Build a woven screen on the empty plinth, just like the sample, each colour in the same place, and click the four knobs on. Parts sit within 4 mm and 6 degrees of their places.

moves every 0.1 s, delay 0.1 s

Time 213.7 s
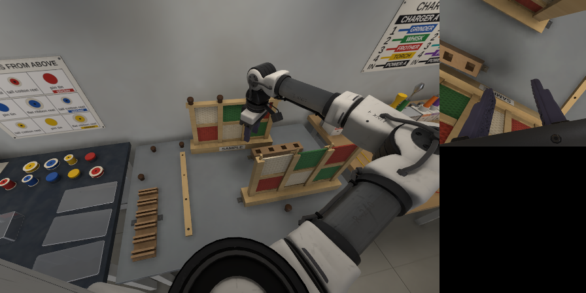C548 R523623369500600500433500426048e575557297 E514548

R450532490500514501500
R451533488500514501500
R452534487500514500500
R452535487500514500500
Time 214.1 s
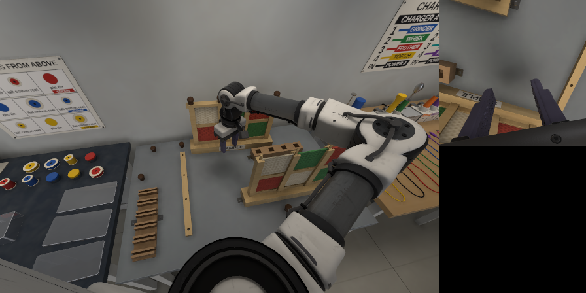C548 R503636365500600499420500440048e568561307 E514548

R451534487500514500500
R451534486500514501500
R452534486500514500500
R452535486500514500500
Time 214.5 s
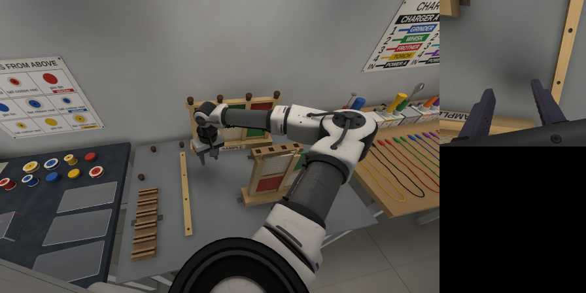C548 R484650359500600499410500457048e558567318 E514548

R453534487500513500500
R454532487501513501500
R462527489501511500500
R471521491500509500500
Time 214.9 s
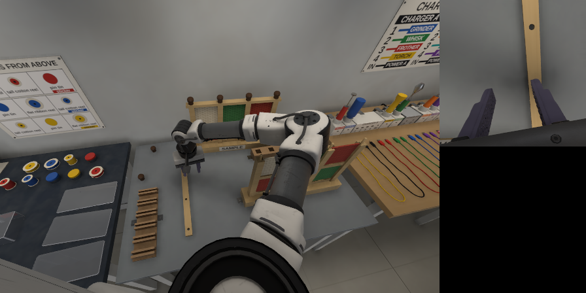C548 R465663354500600500403500474048e545575327 E514548

R482512496
R492505498500502501500
hold
R501500500
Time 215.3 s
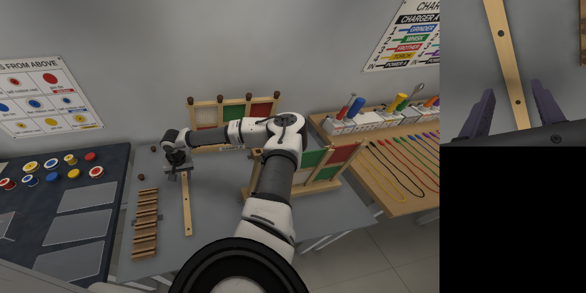C548 R459667352500600500402500480048e541578329 E514548

hold
hold
hold
Re492481503
Re488473504
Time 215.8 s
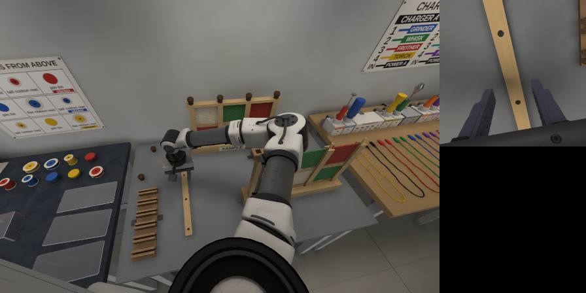C548 R459667352500600500402499480048e540576329 E514548

hold
hold
hold
R501509501
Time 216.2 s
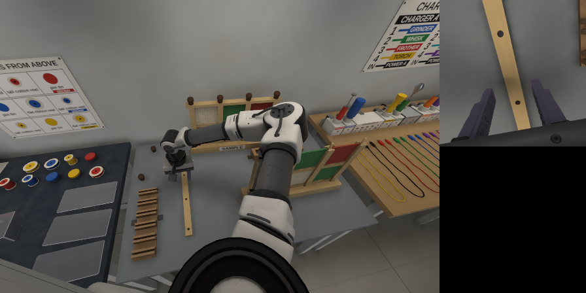C548 R459667352500600500402500480048e538571329 E514548

R501520502
R501530502
R500533502
R500529501
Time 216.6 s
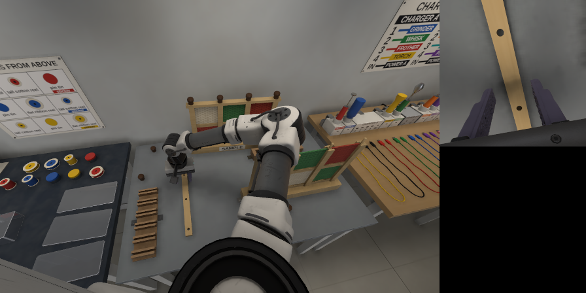C548 R459676353500600500402500480048e537577330 E514548

R500521500
R500510500
hold
hold
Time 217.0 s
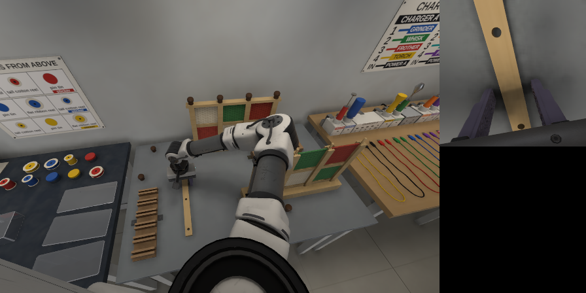C548 R459683353500600500402499480048e536581331 E514548

R501500500500501499460
R500500500500501499460
R500500500500500500460
hold
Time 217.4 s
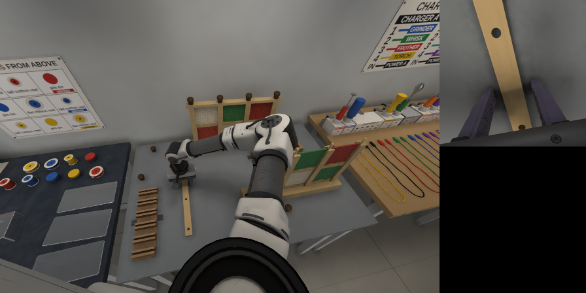C548 R459683353500600500402500481035e535581331 E514548

R500500500500500500465
R500500500500500500500
R500498500
R501489500
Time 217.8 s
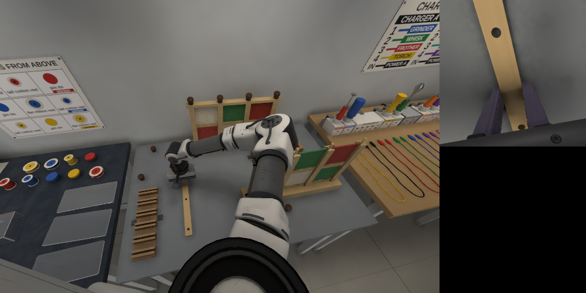C548 R460683353500600500402500481025e536580331 E514548

R502478500500499500500
R508463500500497500500
R516453499500494500500
R526448498500490500500
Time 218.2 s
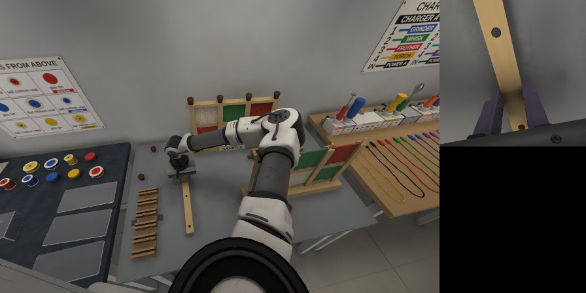C548 R463670353500600500403500477025e541572329 E514548

R531449497500487500500
R534449497500486500500
R534449497500487500500
R535449497499487500500
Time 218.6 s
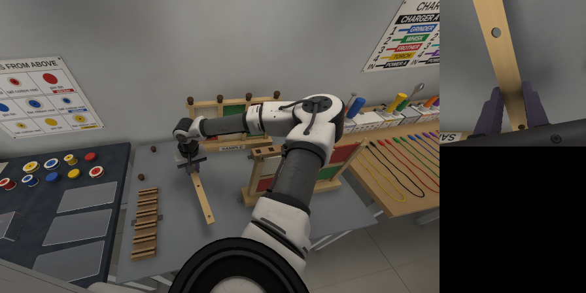C548 R476649352500600501409500459025e554558319 E514548

R535450497499487499500
R534450497500486499500e530482467
R534450498500486500500e529492468
R535449498500487500500e527493467
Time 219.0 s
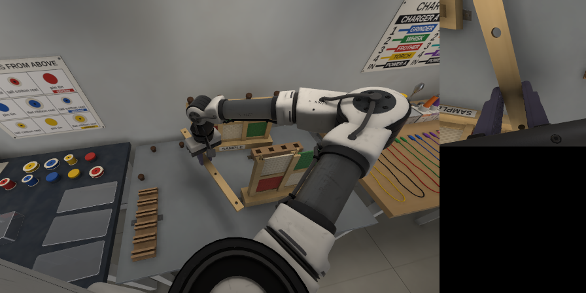C548 R489629350500600500418500443025e565550306 E514548

R535449498500487500500e525498469
R536450497500486499500e523504472
R537452497499486500500
R541455497499485500500
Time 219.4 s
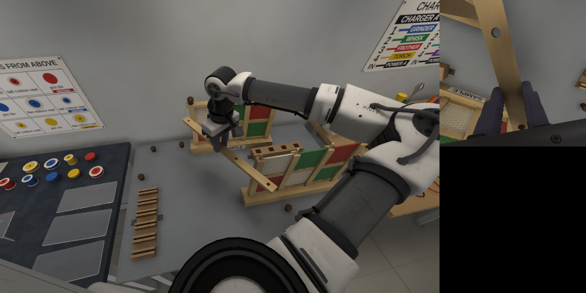C548 R503609349500600500431500428025e575549293 E514548

R544459496500483500500
R548466496500481499500
R550473496500481499500
R551481496500481499500e514502469
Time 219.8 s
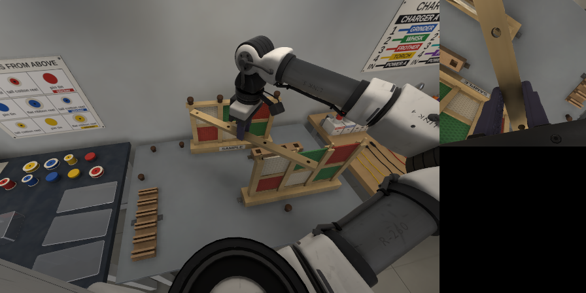C548 R522595348500600500451500413025e582549280 E514548

R551488495500480500500e513504470
R551494495500480500500
R551499495500480500500
R551503495500480499500e509507473
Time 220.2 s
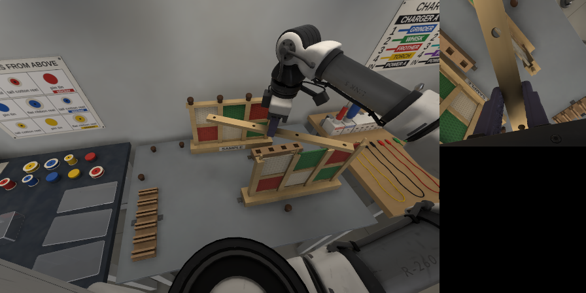C548 R542592346499600500476500403025e587553269 E514548

R550504495500480499500e506500473
R550504495500480499500e505502476
R549506495500481500500e506509479
R546511496500482500500e505508482
